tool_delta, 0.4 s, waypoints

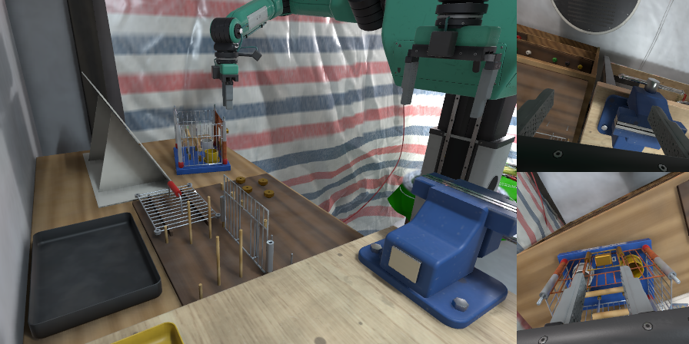R -91 205 1030, 1 100 -1, 27 -1 -96, 40. L 312 105 568, 0 100 0, 59 0 -81, 110. Base. Camera 387, 1 39 92, 100 -2 0

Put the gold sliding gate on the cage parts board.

R497499590501499500500 L500500500500500500500 B500500500
